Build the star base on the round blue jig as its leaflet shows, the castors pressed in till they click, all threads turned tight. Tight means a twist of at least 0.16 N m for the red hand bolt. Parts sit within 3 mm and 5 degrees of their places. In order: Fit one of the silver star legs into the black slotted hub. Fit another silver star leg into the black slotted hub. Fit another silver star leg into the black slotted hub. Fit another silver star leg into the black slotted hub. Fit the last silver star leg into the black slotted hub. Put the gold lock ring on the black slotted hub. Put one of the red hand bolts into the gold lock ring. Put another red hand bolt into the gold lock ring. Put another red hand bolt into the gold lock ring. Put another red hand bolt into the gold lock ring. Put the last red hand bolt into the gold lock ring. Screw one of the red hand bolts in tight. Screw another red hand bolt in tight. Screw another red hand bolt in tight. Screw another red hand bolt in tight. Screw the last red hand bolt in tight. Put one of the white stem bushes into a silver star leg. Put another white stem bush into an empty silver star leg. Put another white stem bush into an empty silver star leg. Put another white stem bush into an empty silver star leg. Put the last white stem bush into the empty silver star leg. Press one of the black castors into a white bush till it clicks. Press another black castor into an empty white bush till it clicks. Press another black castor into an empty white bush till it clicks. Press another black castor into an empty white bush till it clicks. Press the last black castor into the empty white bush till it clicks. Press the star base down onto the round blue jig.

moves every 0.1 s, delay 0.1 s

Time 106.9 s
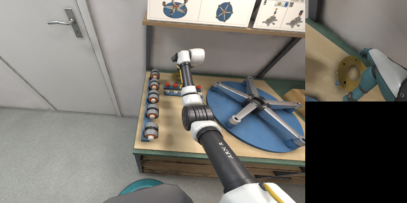C550 R555611403501600503501497600096t516476616i521618617m504618618r488619614l472616594e546585301 E487535

R501511500500491500500
R500511499500495500500
hold
R500501498
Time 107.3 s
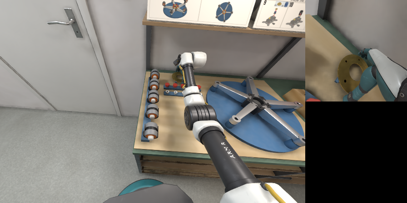C550 R555616404500600503490497599096t516476616i521618617m504618618r488619614l472616594e548585301 E487535

hold
Rt499501501i500498501m500498501r500498501l500498502
Rt500502501m500499500
Rt500506503i500496502m500498501
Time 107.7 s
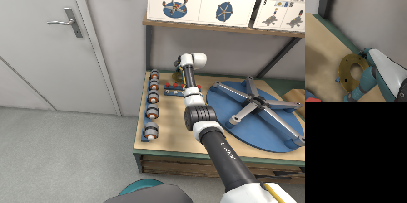C550 R555616403500600504489496599096t515476616i521617618m504617618r488618615l472615594e549586300 E487535

Rt500501501i501500500m500501500
R499498499500501500500t500502501i500499500m500500501
R499498499500507500500t500504502i500498501m500499500r500495504l500495504
R499497499500513500500t500499500i500501500m500499501r500500501l501500500
R498498499500516500500t500497499l500501499
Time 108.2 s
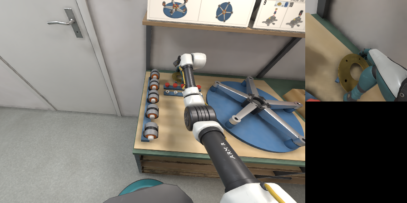C550 R555616404500600504493496600096t515480618i521614619m504617619r488616616l472613596e548586300 E487535

R498498499500516500500
R499498498500510500500r500501499
Rt501500500
Rt500501500
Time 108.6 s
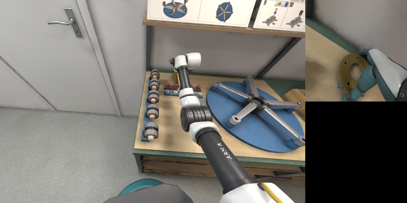C550 R555616404500600503513497599096t515477617i521616618m504616620r488617616l472612597e545586300 E487535

hold
Rt500505503i500494504m500494504r500495503l500490507
Rm500494503
Ri500498501m500494503r500495503
Rt500498499i500496502m500499500r500493504l500499501
